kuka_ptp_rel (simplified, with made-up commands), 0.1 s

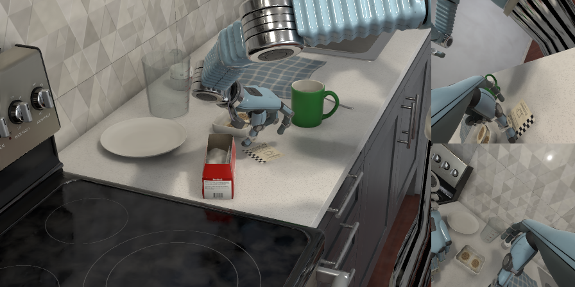R joints 57 64 -51 141 38 -92 81, 454 -127 1170, 0 0 -100, 100 0 0, 108, tips 16 23 126, 25 155 127, 7 155 127, -11 156 122, -28 156 103. L joints 76 42 -105 73 -18 48 52, 454 13 958, 22 -14 -97, 52 86 0, 45, tips 16 -41 127, 16 -137 127, 7 -69 81, -9 -63 71, -20 -60 62. Torso joints 550. Camera -54 1335 1684, 38 -80 -47, -91 -42 -3

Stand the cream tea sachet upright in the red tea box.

R: PTP_REL {A1 -0.01, A2 0.03, A3 0.02, A4 0.09, A5 0.00, A6 -0.05, A7 0.05}
L: PTP_REL {A1 -1.01, A2 -0.96, A3 0.15, A4 -1.46, A5 -0.07, A6 0.12, A7 -0.71}
L: GRIP(35.7)
L: SET_thumb({thumb_x 0.0, thumb_y 5.8, thumb_z 0.0})
L: SET_index({index_x 0.0, index_y -9.3, index_z 0.0})
